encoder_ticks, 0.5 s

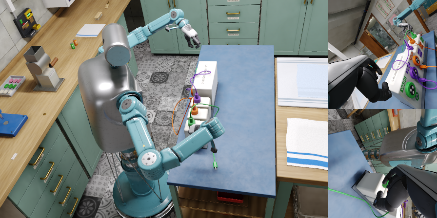R joints 120 101 -107 111 133 -90 -135, 324 -381 1048, 46 36 -81, -71 70 -8, 13, tips 17 27 106, 18 67 108, 6 43 74. L joints 79 42 -48 86 107 -72 -37, 544 142 1131, 9 -33 -94, -24 91 -34, 14, tips 17 -27 107, 17 -68 107, 6 -44 74. Torso joints 313. Base. Camera -39 -1258 2158, 17 70 -69, 92 -36 -15
3411,3193,829,3315,3566,1023,513,13,17,27,106,18,67,108,6,43,74,2943,2524,1506,3030,3268,1228,1629,14,17,-27,107,17,-68,107,6,-44,74,313,0,0,2048

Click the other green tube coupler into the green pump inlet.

3342,3019,799,3169,3452,937,554,13,17,27,106,18,67,108,6,44,73,2943,2524,1506,3030,3268,1227,1629,14,17,-27,107,17,-68,107,6,-44,74,313,0,0,2048
